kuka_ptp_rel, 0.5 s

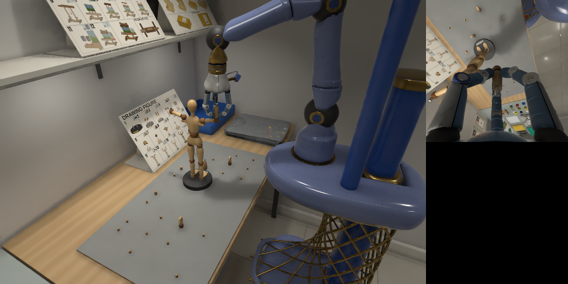R joints 12 1 34 111 -2 66 -97, 403 126 1150, 4 -1 -100, -49 87 -3, 13, tips 0 -15 146, 13 7 146, -13 6 145. Torso joints 591. Base. Camera 81 891 1514, 35 -79 -50, -92 -39 -3

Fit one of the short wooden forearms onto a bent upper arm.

PTP_REL {A1 -0.09, A2 0.12, A3 0.02, A4 0.30, A5 -0.08, A6 -0.39, A7 0.16}
GRIP(0.0)
